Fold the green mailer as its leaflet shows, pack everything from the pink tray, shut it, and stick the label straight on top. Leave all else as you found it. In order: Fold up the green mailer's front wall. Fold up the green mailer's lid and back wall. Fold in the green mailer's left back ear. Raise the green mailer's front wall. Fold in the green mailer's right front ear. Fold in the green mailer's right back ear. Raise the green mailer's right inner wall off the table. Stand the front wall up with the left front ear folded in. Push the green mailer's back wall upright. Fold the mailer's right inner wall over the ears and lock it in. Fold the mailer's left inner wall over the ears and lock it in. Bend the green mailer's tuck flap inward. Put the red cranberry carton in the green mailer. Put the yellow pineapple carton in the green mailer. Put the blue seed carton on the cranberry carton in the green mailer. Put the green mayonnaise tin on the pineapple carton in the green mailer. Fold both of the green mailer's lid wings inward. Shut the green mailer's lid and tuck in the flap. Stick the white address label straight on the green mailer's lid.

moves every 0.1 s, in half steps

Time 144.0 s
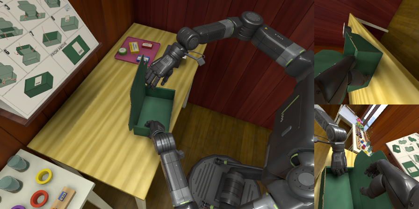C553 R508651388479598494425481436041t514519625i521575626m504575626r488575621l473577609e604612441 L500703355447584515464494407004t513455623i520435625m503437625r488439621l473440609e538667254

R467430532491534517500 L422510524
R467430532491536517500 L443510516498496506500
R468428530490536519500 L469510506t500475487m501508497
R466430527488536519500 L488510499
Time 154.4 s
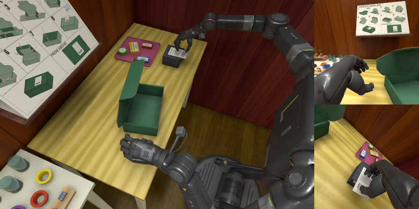C553 R547679485496600501404496529035t515522624i521572626m504572625r487573622l472574610e646621457 L487661330472572564594535501045t515483624i521423626m504423625r488423621l473420609e562687253

L502496494
hold
R500496496
hold
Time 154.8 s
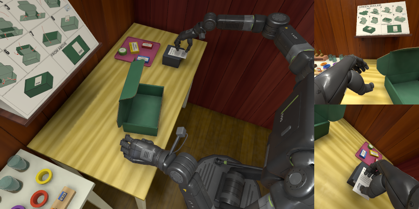C553 R547679485496600501404496529035t515522624i521572626m504572625r487573622l472574610e646621457 L487661329472572564594535501045t515483624i521423626m504423625r488423621l473420609e562687253

hold
Lt500503501i500496501m500499501
Lt500511502i501488502m500492502r500510497l501505500
Lt500521501i502478500m501482501r501530480l503522493
Lt500524498i502479498m502476499r502534460l506539474
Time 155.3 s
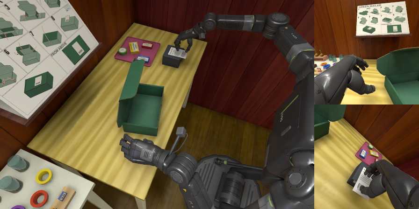C553 R547679485496600501404496529035t515522624i521572626m504572625r487573622l472574610e647621457 L487661329472572564594535501069t515495626i522409627m504413627r488438615l474430608e562687253

Lt500517497m502480499r502523456l504532459
Li501493498m501489499r501507471l502515464
Ll500501480
Ll500500492
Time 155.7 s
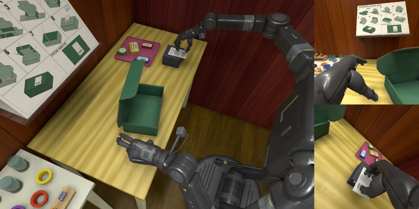C553 R547679485496600501404496529035t515522624i521572626m504572625r487573622l472574610e647621457 L487661329472572564594535501096t515512623i523395624m506394626r490460570l478461564e562687253

Lr500500498l500500496
Rt500497501i500504501m500502501r500499500 Lr500500498
Rt500487502i501514502m500510502r501490495l501496499 Lr500500498l501500498
Rt500476501i502526501m501521502r502473479l504479491 Lr500500498
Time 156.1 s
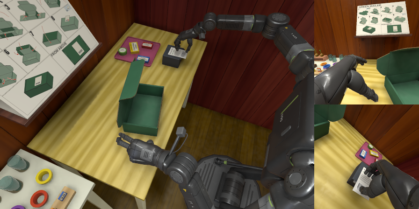C553 R547679485496600501404496529039t515520625i521575626m504573626r487572621l472574610e646621457 L487661329472572564594535501096t515512623i524394624m506394626r490460568l478461560e562687253

Rt500474498i503526498m502527500r502470459l507467473
Rt500480496i502517496m502523498r500481456l505473457
Rt500489497i501508498l502489463 Lr500499499
Rr501500490
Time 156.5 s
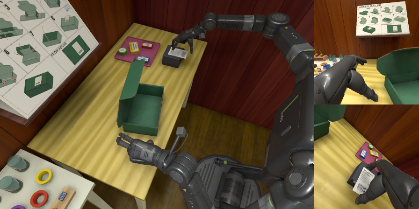C553 R547679485496600501404496529096t515490623i524603625m506604626r489539572l479538567e646621457 L487661329472572564594535501096t515512623i524394624m506394626r490460567l479461559e562687253

Rr501500498
Rm500501500r501500498l500500498
Rr500501496
hold
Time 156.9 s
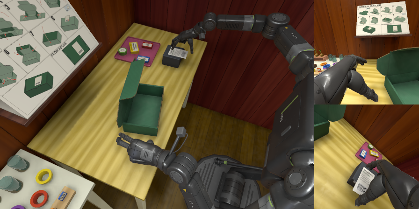C553 R547679485496600501404496529096t515488623i524606624m506606625r490540567l478539560e646621457 L487661329472572564594535501096t515512623i524394624m506394626r490460566l479461559e562687253

hold
hold
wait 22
B503496506
B508489519
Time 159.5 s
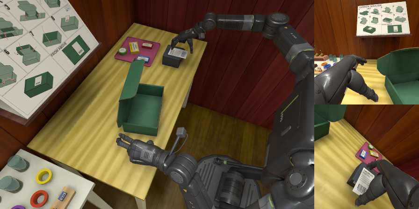C553 R546678485496600501404496528096t515488623i524606624m506606625r490540566l478539560e646621458 L487661329472572564594535501096t515512623i524394624m506394626r490460566l479461559e562687253

B516479534
B522471547
B528464558
B533460567
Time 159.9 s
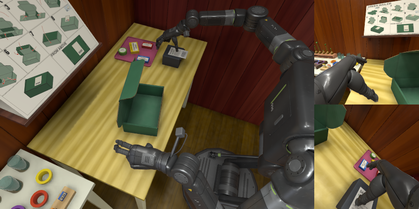C553 R524678486496600500401496516096t515488623i524606624m506606625r490540566l478539560e626621472 L485660324464572560593535513096t515512623i524394624m506394626r490460566l479461559e569687258

B536456573
B538454576
B538454577
B537456575
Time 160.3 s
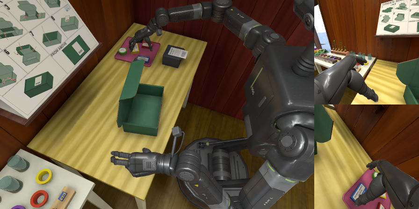C553 R486679483496600499400496494096t515488623i524606624m506606625r490540566l478539560e588621491 L483660316452572550588535533096t515512623i524394624m506394626r490460566l479461559e578687270

B533460569
B529465560
R502494496502500500500 B523471548
Re496492498 B517478536
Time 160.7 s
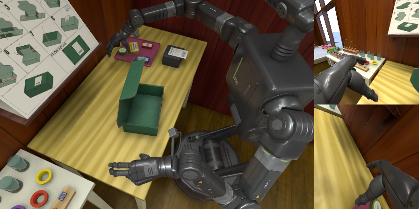C553 R452679472497600499403497475096t515488623i524606624m506606625r490540566l478539560e555620499 L481661308444572540580535549096t515512623i524394624m506394626r490460566l479461559e585687280

B510487522
R506494496
hold
hold
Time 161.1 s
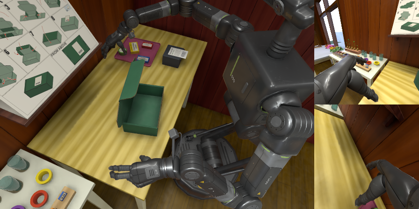C553 R449679470497600499404497473096t515488623i524606624m506606625r490540566l478539560e547619500 L482661307442572539578535551096t515512623i524394624m506394626r490460566l479461559e587687282

hold
hold
hold
hold
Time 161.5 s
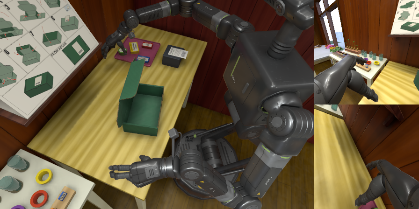C553 R449679470497600499404497473096t515488623i524606624m506606625r490540566l478539560e547620500 L481661307443572539579535551096t515512623i524394624m506394626r490460566l479461559e586687282

hold
hold
R528502530500508500500t500502501i500498501m500498500
R553506564500518500500
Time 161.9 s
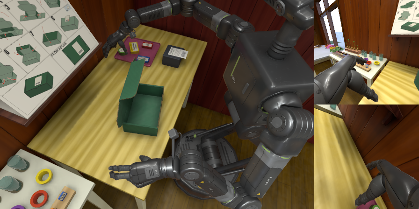C553 R450679472497600499403497474096t515488623i524606624m506606625r490540566l478539560e549620501 L481661307443572539579535551096t515512623i524394624m506394626r490460566l479461559e586687283

R567510586500522500500
R566510581500522500500
R564510579500522500500
R564510579500522500500
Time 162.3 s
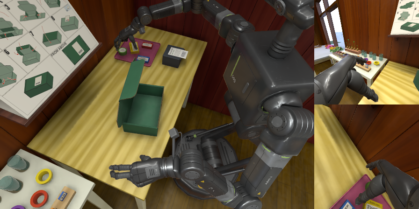C553 R465682492496600500400496492096t515490624i524604625m506604625r490540566l478539560e564620510 L482661307442572539579535551096t515512623i524394624m506394626r490460566l479461559e586687283

R564508579500522500500
R564508579500522500500
R564510579500522500500
R564510579500522500500
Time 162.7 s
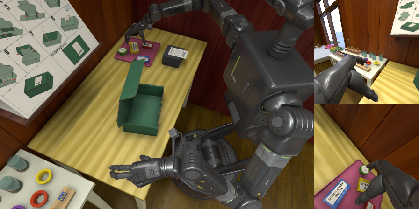C553 R477684506496600500400496506096t515490624i524604625m506604625r490540566l478539560e579620515 L482660307442572539579535551096t515512623i524394624m506394626r490460566l479461559e586687283

R562508579500522498500
R564510579500522498500
R564510579500522500500
R560510575502522500500
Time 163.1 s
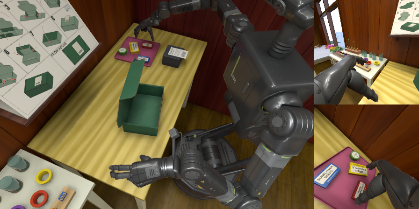C553 R491687525496600500403496524096t515490624i524604625m506604625r490540566l478539560e591619517 L482660307442572539579535551096t515512623i524394624m506394626r490460566l479461559e586687282

R538504549
hold
R498498500500500500500
hold
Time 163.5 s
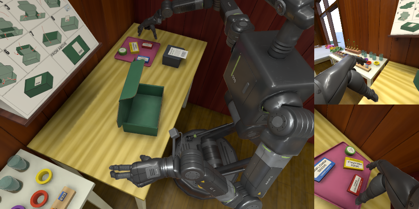C553 R494687530496600501404496527096t515490624i524604625m506604625r490540566l478539560e595619517 L482660307442572539578535551096t515512623i524394624m506394626r490460566l479461559e586687282

R500502498t500502501i500498501m500498500
R500524500500498500500t500505501i500496501m500495500
R502550502500496500500t500505501i500496500
R502566504500496500500t500505500i500497500m500495500
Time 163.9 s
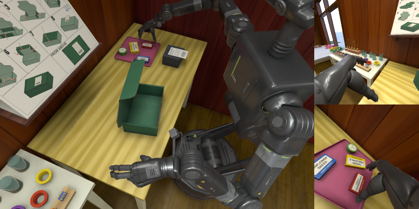C553 R495694530496600501403496526090t515494625i524599626m506600625r490540566l478539560e593619517 L482660307442572539579535551096t515512623i524394624m506394626r490460566l479461559e586687282

R500566504500496500500i500497500m500495500
R500552502i500496500m500495500
R500538500502498500500t500502499m500495500
R500518500t500505500i500497500m500495500
